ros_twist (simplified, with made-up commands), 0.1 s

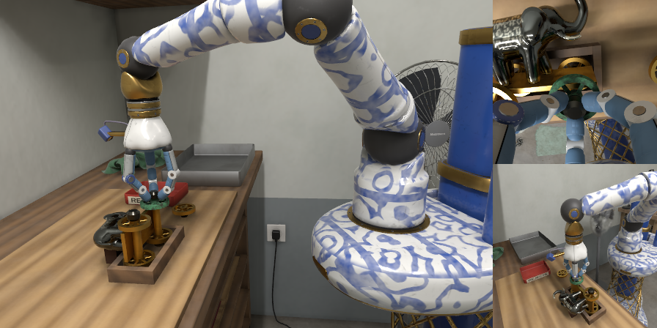R 521 -93 130, 0 1 -100, -86 -51 0, 15, tips 0 -15 146, 13 8 146, -14 8 146. Base. Camera 512 614 378, -24 -93 -28, -97 26 -3

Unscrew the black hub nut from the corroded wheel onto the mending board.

twist: {linear: {x: -0.006, y: -0.002, z: 0.000}, angular: {x: 0.02, y: -0.01, z: 2.00}}
gripper: {position: 0.000}
thumb: {thumb_x: 0.000, thumb_y: 0.000, thumb_z: 0.000}
index: {index_x: 0.000, index_y: 0.000, index_z: 0.000}
middle: {middle_x: 0.000, middle_y: 0.000, middle_z: 0.000}
cmd_vel: {linear: {x: 0.000, y: 0.000}, angular: {z: 0.00}}
